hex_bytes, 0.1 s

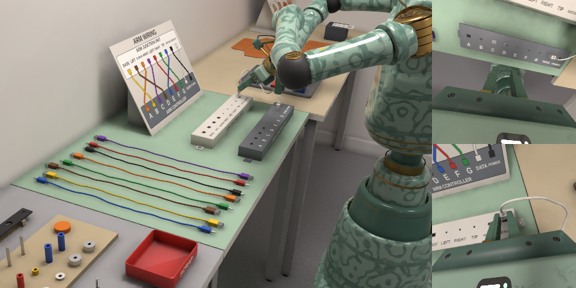R 145 651 1757, -66 70 27, 37 0 93, 15. L 237 551 1490, 1 100 0, 37 0 93, 27. Base. Camera 729, 3 45 89, 100 -7 0

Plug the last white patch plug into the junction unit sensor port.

7E17EB805800800800FF2800800800800800800C18800800800
